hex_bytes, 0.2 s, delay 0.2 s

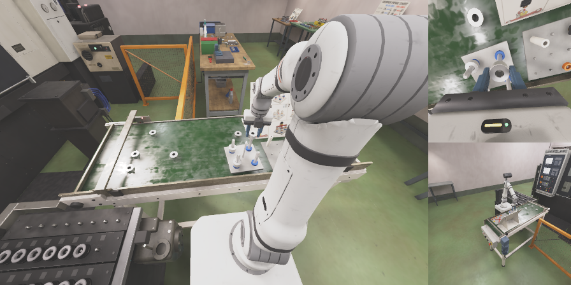R 181 470 475, 0 100 -1, 100 0 -8, 40. Base. Head -6 48. Camera 597, 0 74 67, 100 0 0

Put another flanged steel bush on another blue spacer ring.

8077FC923800800800B9A800800800800800
